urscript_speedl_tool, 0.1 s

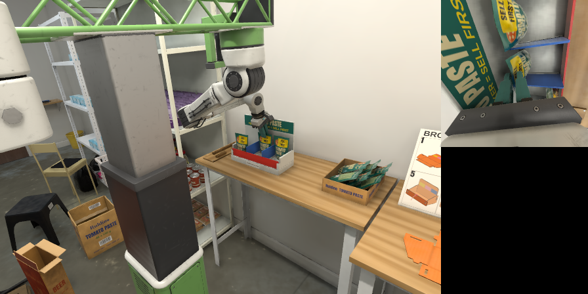R 198 476 1288, 26 93 25, -67 36 -65, 12. Base. Camera 631, -3 38 92, 100 9 0

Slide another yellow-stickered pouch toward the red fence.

speedl(in_tool([0.000, 0.000, 0.000, 0.00, 0.00, 0.00]), a=5)
rq_move(230)
set_base([0.000, 0.000, 0.00])
